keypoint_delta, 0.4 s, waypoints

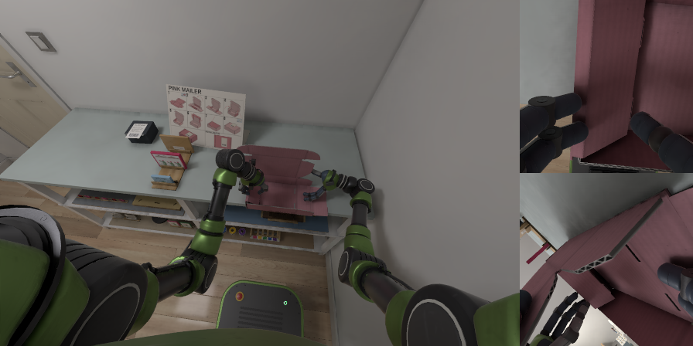R 196 730 456, -88 47 6, 34 71 -61, 105, tips 0 -67 145, 12 47 148, -12 63 147. L -29 703 410, -1 100 10, 99 2 -12, 34, tips 0 27 145, 12 -27 147, -12 -21 145. Base. Head 7 54. Camera 1586, 0 81 58, 100 0 0

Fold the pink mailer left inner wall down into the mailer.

R499506501497495502501504495t500502501i500515498m500500500 L497489502511498499498500501t500500500i500500500m500486506 B500500500 E499500
